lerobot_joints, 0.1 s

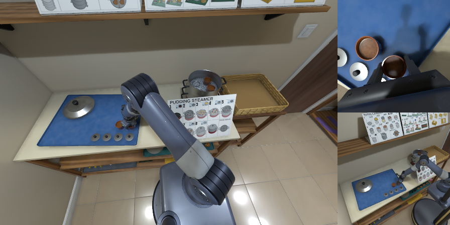R joints -40 66 75 5 21 -9, 493 375 809, 21 21 -96, 71 -70 0, 58. Torso joints 577. Base. Head -6 54. Camera 14 148 1592, 58 -6 -81, -10 -99 0
{"j1.pos": -40.2, "j2.pos": 66.3, "j3.pos": 75.5, "j4.pos": 4.7, "j5.pos": 21.1, "j6.pos": -9.2, "grip.pos": 53, "t1.pos": 577.1, "forward.pos": 0.0, "left.pos": 0.0, "turn_left.pos": 0.0, "pan.pos": -5.8, "tilt.pos": 54.4}

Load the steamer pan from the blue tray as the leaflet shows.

{"j1.pos": -40.2, "j2.pos": 66.0, "j3.pos": 75.6, "j4.pos": 4.6, "j5.pos": 21.3, "j6.pos": -9.1, "grip.pos": 44, "t1.pos": 577.1, "forward.pos": 0.1, "left.pos": 0.0, "turn_left.pos": 0.0, "pan.pos": -5.7, "tilt.pos": 54.4}
